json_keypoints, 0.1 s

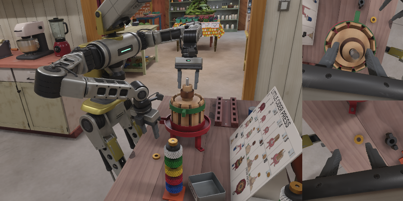R 354 -208 882, 3 24 -97, 99 -15 -1, 55. L 436 -19 1029, 9 -37 -93, -97 -24 0, 58. Base. Camera 802 -896 1394, -49 77 -41, 86 51 -6
{"right": {"points": [350.0, -237.3, 998.1, 316.3, -202.6, 882.0, 390.7, -213.7, 881.4]}, "left": {"points": [424.6, 24.9, 1139.8, 398.0, -28.4, 1028.6, 473.2, -9.7, 1028.7]}, "base": [0.0, 0.0, 0.000]}

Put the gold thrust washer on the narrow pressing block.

{"right": {"points": [360.7, -231.3, 947.8, 328.4, -199.1, 830.6, 402.6, -211.5, 830.9]}, "left": {"points": [424.8, 28.0, 1145.7, 398.1, -25.4, 1034.6, 473.4, -6.7, 1034.7]}, "base": [-0.1, 0.0, 0.000]}
